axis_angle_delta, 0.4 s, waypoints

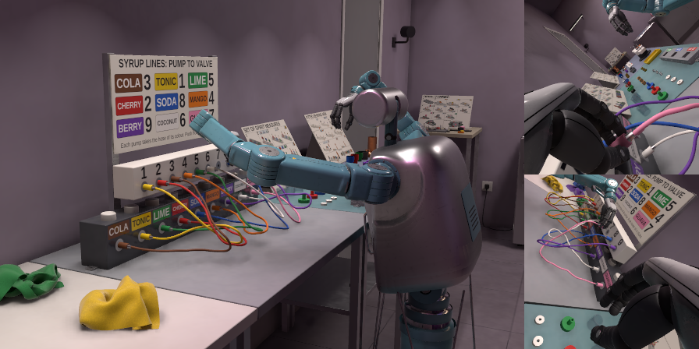R 426 -372 288, 8 17 -98, 58 79 19, 25, tips 15 27 124, 24 67 126, 7 67 125. L 624 130 211, 7 -42 -90, 0 91 -42, 10, tips 16 -33 124, 25 -58 125, 7 -58 125. Base. Camera -335 1840 520, 44 -88 -18, -89 -45 0

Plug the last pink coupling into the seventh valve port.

right position: 0.0 0.0 0.0; gripper: 2.5; thumb: 0.0 0.0 0.0; index: 0.0 0.0 0.0
left position: 2.0 1.1 -1.4; rotation: 0.00 0.97 -0.25 1.9; gripper: 0.0; thumb: 0.4 -2.5 -1.0; index: -0.4 1.3 -0.5; middle: -0.1 1.2 -0.6
